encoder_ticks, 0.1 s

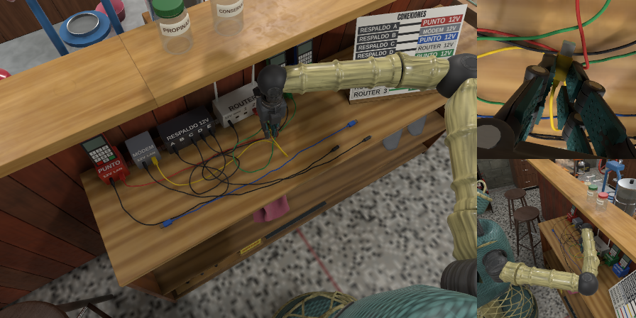R joints 97 50 82 106 -85 -88 76, 728 -223 78, -1 0 -100, -35 -94 1, 14. Torso joints 523. Base. Camera 293 190 958, 40 -26 -88, -59 -81 -3
3157,2617,2986,3254,1077,1052,2912,14,523,0,0,2048

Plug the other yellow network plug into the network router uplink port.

3141,2563,2985,3188,1067,1070,2775,0,522,0,0,2048
